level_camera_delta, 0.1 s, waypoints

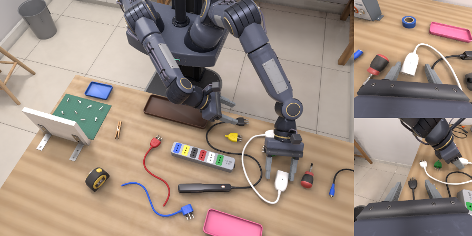R 158 819 511, 82 57 -3, -1 -5 -100, 64. L 295 872 296, -9 64 -76, -99 0 12, 64. Camera 891, -4 86 52, 100 5 0

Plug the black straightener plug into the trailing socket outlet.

R500500500500500500500 L500500500500502500500
